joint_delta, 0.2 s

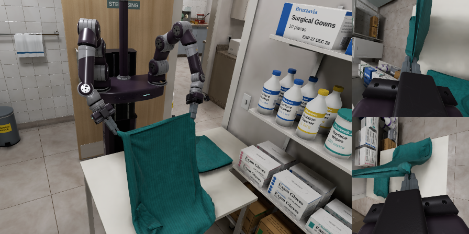R joints 23 23 14 112 78 37 -97, 500 -231 1210, 51 42 -75, 21 -91 -37, 3. L joints 15 14 26 112 -85 -33 -19, 499 178 1211, 55 -42 -72, -79 0 -61, 7. Torso joints 919. Base. Camera 1389 -508 1815, -73 48 -48, 50 86 10

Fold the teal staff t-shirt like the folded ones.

R492526488468486500528497 L493530482472484504527501 B485500500
